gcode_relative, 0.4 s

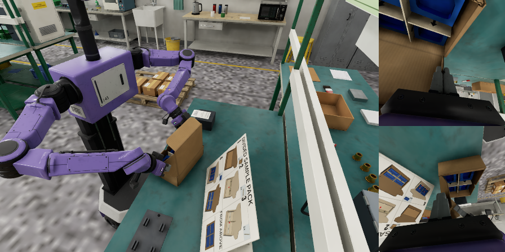R 534 -171 179, 13 62 -77, -99 12 -7, 0. L 514 100 149, 69 4 -72, -7 100 -1, 6. Base. Camera 861 -582 820, -37 68 -63, 88 47 0

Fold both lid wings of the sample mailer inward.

T1 G91 G1 X-12.6 Y12.5 Z-2.1 A-0.1 B1.2 C-9.9 S0.0
T2 G91 G1 X0.0 Y0.0 Z0.0 A0.0 B0.0 C0.0 S0.0
